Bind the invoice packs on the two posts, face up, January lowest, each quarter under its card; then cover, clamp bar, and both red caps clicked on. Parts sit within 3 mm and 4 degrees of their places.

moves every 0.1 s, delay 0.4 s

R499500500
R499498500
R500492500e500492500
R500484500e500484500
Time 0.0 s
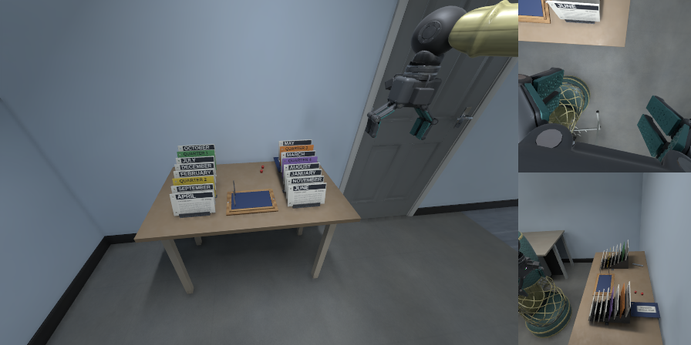C533 R595549369500600500599500487112e650500263 E507534

R499478500e500479500
R498475499e499478500
R499475500e499478500
R500477500e499478500
R500479500e500479500
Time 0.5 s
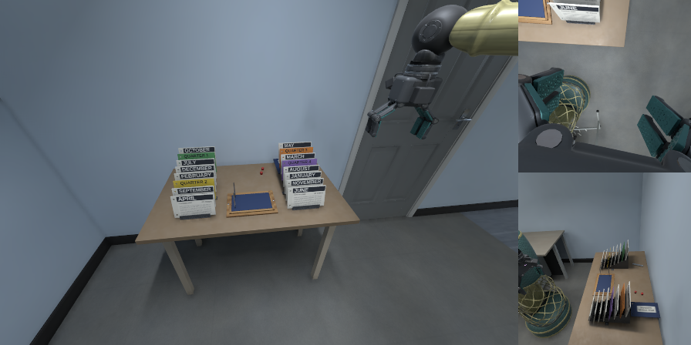C533 R595548369500600499599500487112e650501263 E507534

R499479500e500479500
R499479500e500479500
R499479500e500479500
R499480500e500480500
R499481500e500481500
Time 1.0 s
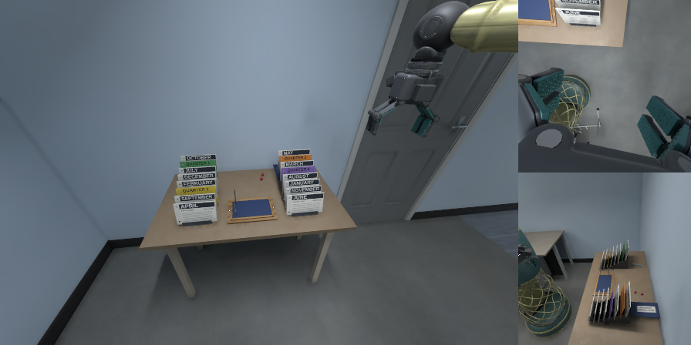C533 R595547369500600499599500487112e650500263 E507534

R500486500e502483500
R500493499e502489500
hold
hold
hold
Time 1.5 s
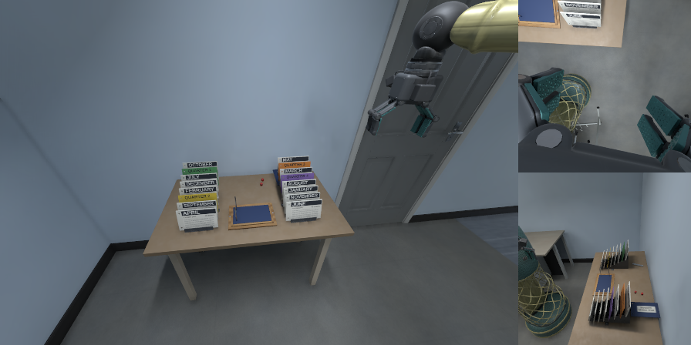C533 R595547369500600500599500487112e650500263 E507534

hold
hold
B504500505
B513500516
B523501529
R497502506 B533501542
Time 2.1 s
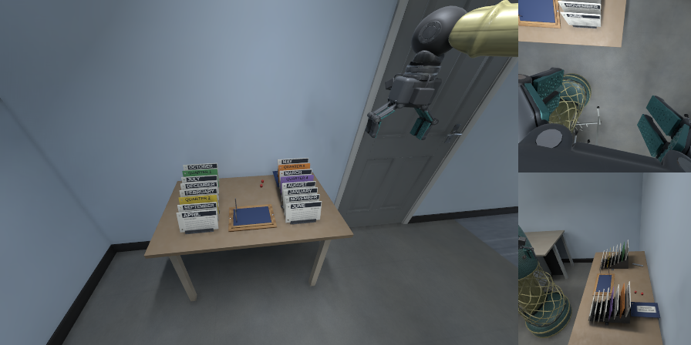C533 R595549369500600499599500487112e650500263 E507534

B542502552
R498500502 B549503561
B554503568
R498501502 B558504571
B560504574
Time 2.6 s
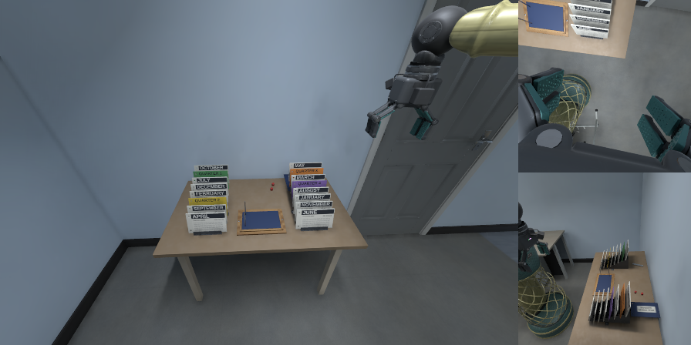C533 R595548369500600500599500487112e650500263 E507534

R497499501 B558504571
B555504569
R498498498 B551503563
B545502553
B536502545
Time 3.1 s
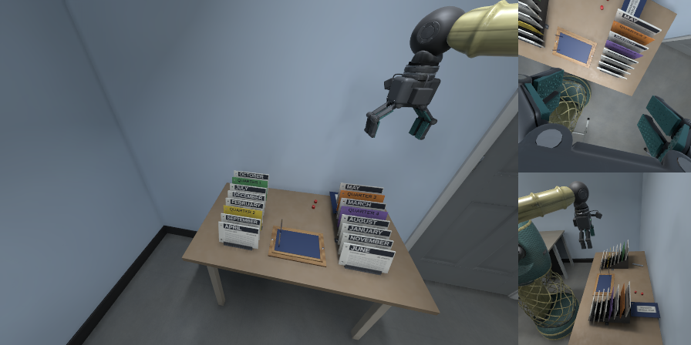C533 R595549370500600499599500487112e649499263 E507534

R500499497 B526501534
R499498496 B516501519
R500497495
R502498495
R501499497
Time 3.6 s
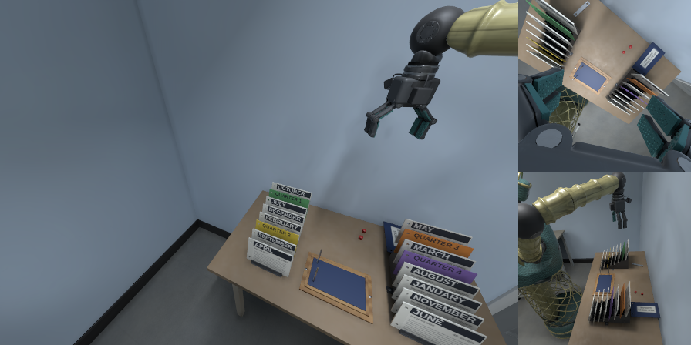C534 R595549370500600499599500487112e649499262 E507534

hold
hold
R499499500
hold
hold
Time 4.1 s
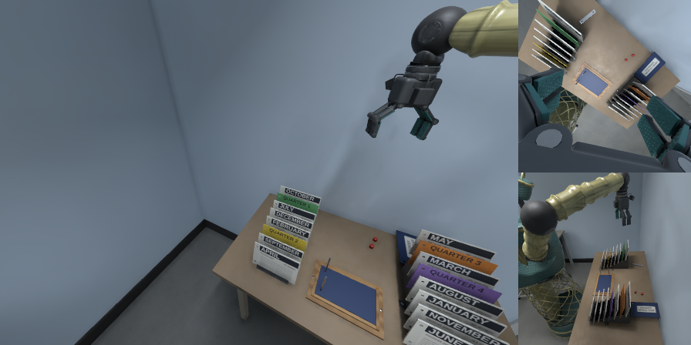C533 R595548369500600500599500487112e650500263 E507534

hold
hold
E496502
E476513
E445530
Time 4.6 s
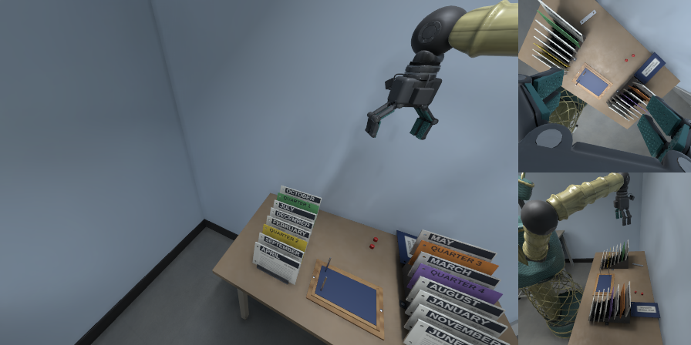C533 R595548369500600500599500487112e650499263 E507534

E413548
E393559
E390560
E408551
E440533
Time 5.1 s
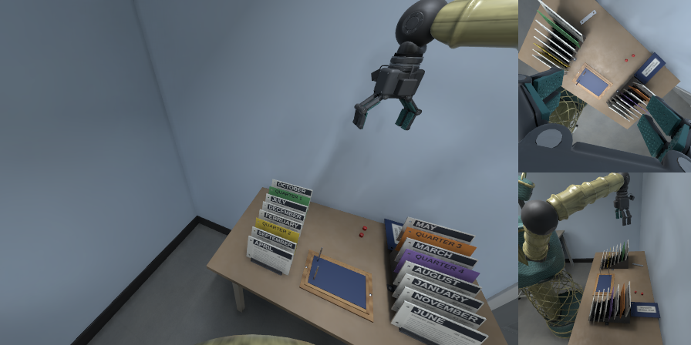C536 R582547378500600499600500496112e646498276 E502536

hold
hold
hold
hold
hold
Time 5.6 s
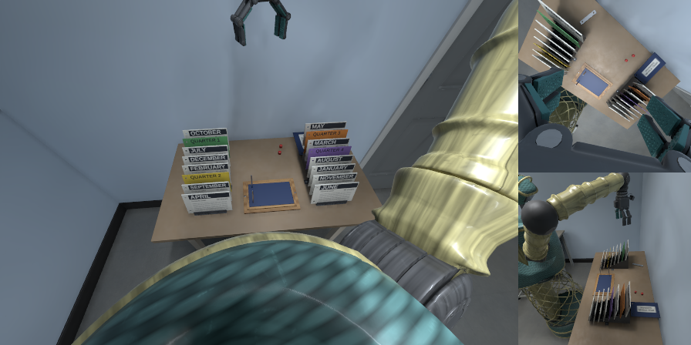C552 R501542402500600500590500544112e605492343 E474552

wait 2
R499501499
R499504499500498500500
R500508499499496499500e498497499
R500512499498494499500e496494497
R500516498498492499500e496494497
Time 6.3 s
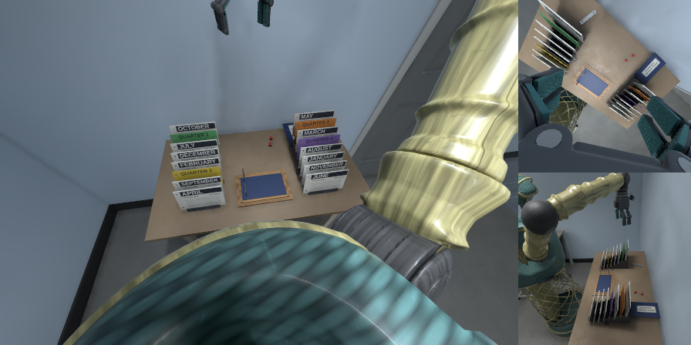C554 R489541403500600500587500550112e597492351 E470554

R501521497497490499500e496494497
R502525497497488498500e494493496
R504529497497487498500e493492495
R506532496496486499500e493491495
R509534495495485499500e493489494
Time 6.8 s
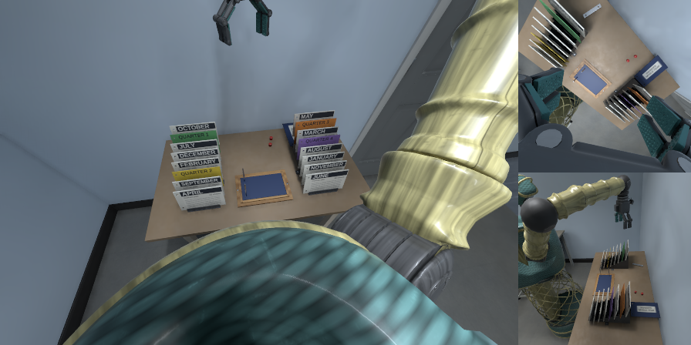C554 R489548402502600497581500559112e596490350 E470554

R512535495495485499500e492488493
R515536495494484500500e492488492
R519537495494484501500e492488491
R523537494495484501500e492487490
R526535493495484502500e491486489
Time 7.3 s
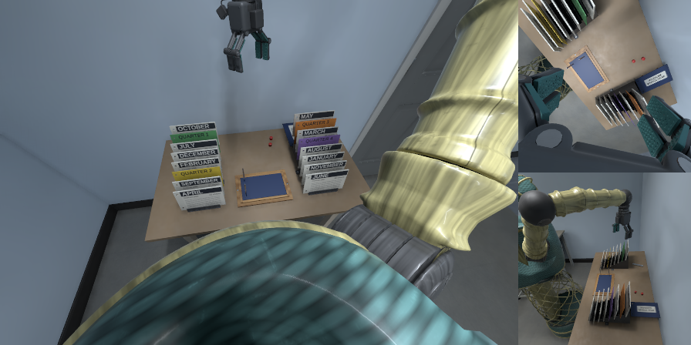C554 R493565400506599490562504578112e592485348 E470554

R528533492495485502500e491486489
R531531492495486502500e491486488
R534529492495486503500e491486488
R535527491496487503500e491487487
R535524491497488503500e492487487
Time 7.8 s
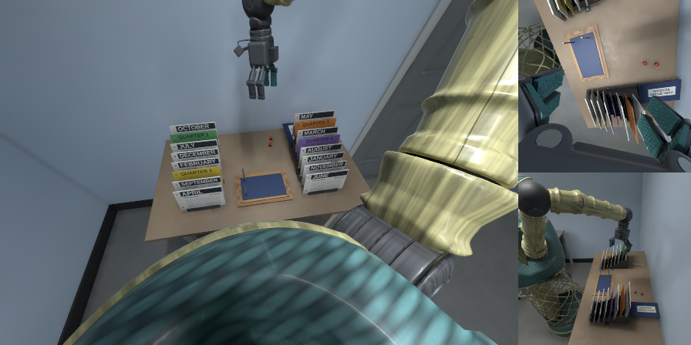C554 R506586397508598481535515592112e588479343 E470554

R536521490498489503500e492487487
R536518490499490504500e492487486
R534515491499491503500e492488487
R532513491499492503500e492490489
R530510491500493503500e493490489
